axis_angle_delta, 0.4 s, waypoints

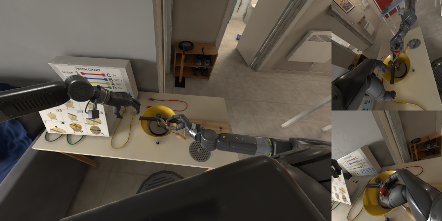R 362 -123 899, 32 82 -47, 93 -36 0, 18, tips 16 27 125, 24 60 125, 6 61 125, -10 43 56, -22 42 51. L 407 61 1005, 1 0 -100, -17 99 -1, 61, tips 15 -9 124, 24 -84 125, 6 -85 125, -10 -41 65, -21 -40 59. Base. Head -16 54. Camera 62 -20 1465, 56 -16 -81, -27 -96 0

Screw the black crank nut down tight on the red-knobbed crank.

right position: 0.0 0.0 0.1; gripper: 0.3; thumb: 0.1 1.2 -0.3; index: -0.1 -0.7 -0.2; middle: 0.0 -0.3 -0.1; ring: 0.0 0.0 0.0; little: 0.0 0.0 0.0
left position: -0.5 2.9 1.0; rotation: 0.02 0.05 1.00 5.6; gripper: 6.0; thumb: 0.0 0.0 0.0; index: 0.0 -0.1 0.0; middle: 0.0 0.0 0.0; ring: 0.0 0.1 0.1; little: 0.0 0.1 0.1
base: 0.0 0.0 0.0
head: 0.0 -0.1
